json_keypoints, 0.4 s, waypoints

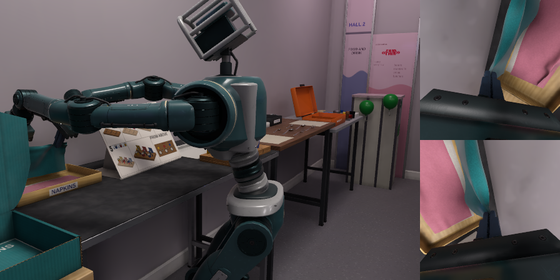R 685 -32 983, 54 -19 -82, 78 -27 57, 2. L 745 131 998, 54 -20 -82, -77 27 -58, 2. Base. Camera -194 1153 1263, 23 -96 -19, -97 -23 0
{"right": {"points": [620.1, -9.5, 1081.7, 676.0, -29.0, 976.7, 693.2, -35.0, 989.2]}, "left": {"points": [680.1, 154.4, 1095.9, 736.7, 133.7, 991.6, 753.4, 127.9, 1004.1]}, "base": [0.0, 0.0, 0.000]}

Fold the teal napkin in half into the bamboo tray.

{"right": {"points": [620.0, -9.6, 1080.8, 676.8, -29.4, 976.4, 692.3, -34.8, 987.8]}, "left": {"points": [680.0, 154.6, 1095.1, 737.3, 133.6, 991.3, 752.7, 128.2, 1002.8]}}
